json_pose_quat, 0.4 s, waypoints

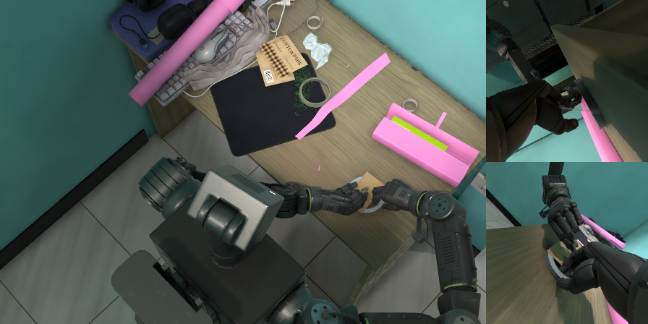R 469 -95 766, -5 27 -96, -16 95 27, 10, tips 13 27 105, 20 49 105, 6 49 105, -9 34 51, -18 34 47. L 445 -38 797, 97 -3 -25, 1 100 -7, 12, tips 12 -23 105, 12 -58 105, 5 -36 62, -9 -33 56, -18 -33 50. Camera -138 -296 2359, 25 31 -92, 71 -70 -4
{"right": {"position": [0.469, -0.095, 0.766], "rotation": [0.012, 0.083, -0.987, -0.137], "gripper": 0.010, "thumb": [0.013, 0.027, 0.105], "index": [0.020, 0.049, 0.105], "middle": [0.006, 0.049, 0.105], "ring": [-0.009, 0.034, 0.051], "little": [-0.018, 0.034, 0.047]}, "left": {"position": [0.445, -0.038, 0.797], "rotation": [0.612, -0.017, 0.790, -0.031], "gripper": 0.012, "thumb": [0.012, -0.023, 0.105], "index": [0.012, -0.058, 0.105], "middle": [0.005, -0.036, 0.062], "ring": [-0.009, -0.033, 0.056], "little": [-0.018, -0.033, 0.050]}}

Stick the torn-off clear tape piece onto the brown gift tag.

{"right": {"gripper": 0.000, "thumb": [0.013, 0.032, 0.103], "index": [0.019, 0.047, 0.105], "middle": [0.005, 0.047, 0.104]}, "left": {"position": [0.442, -0.046, 0.782], "rotation": [0.615, -0.017, 0.788, -0.032], "index": [0.012, -0.056, 0.105]}}
